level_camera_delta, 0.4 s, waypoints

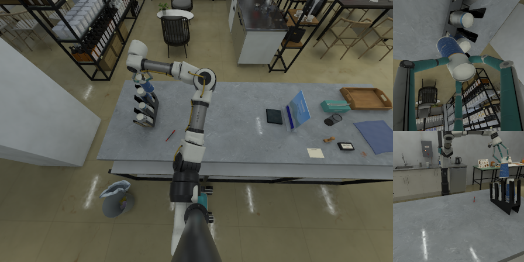R -381 655 738, -33 88 35, -91 -39 14, 52, tips 0 -31 198, 29 16 199, -29 17 199. Base. Head -89 63. Camera 2038, 0 89 45, 100 0 0

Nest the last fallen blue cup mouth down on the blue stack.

R422500502501500501485t500502499i490497498m509497498 B500500500
